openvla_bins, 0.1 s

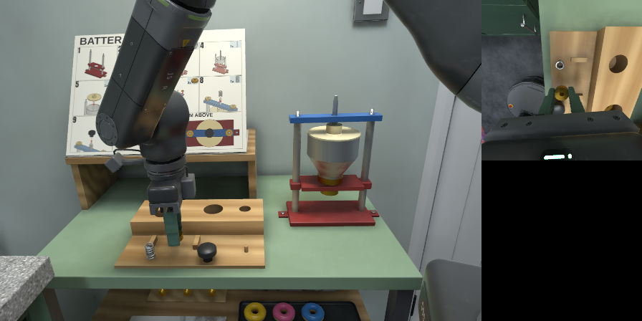R -122 135 586, 4 93 36, -5 -36 93, 26. Camera 392, -4 -93 -36

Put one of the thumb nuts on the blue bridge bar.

140 114 127 128 117 124 41
